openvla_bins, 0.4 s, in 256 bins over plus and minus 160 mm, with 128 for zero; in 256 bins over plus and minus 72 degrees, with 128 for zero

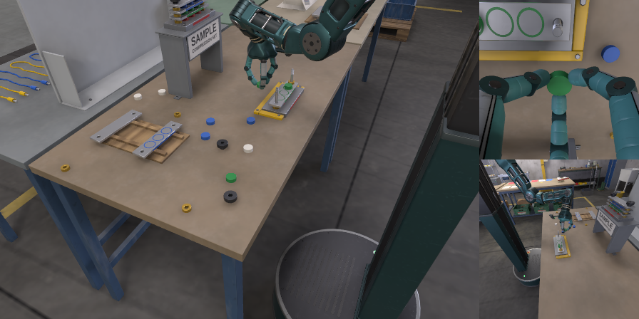R 73 -262 1133, 1 77 64, -82 37 -43, 25, tips 0 -21 152, 18 10 152, -18 10 153. Base. Camera 1442, -2 -76 -65

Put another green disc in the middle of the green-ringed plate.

183 113 154 128 139 138 17 128 128 128 128 128 128 128 128 128 128 128 128
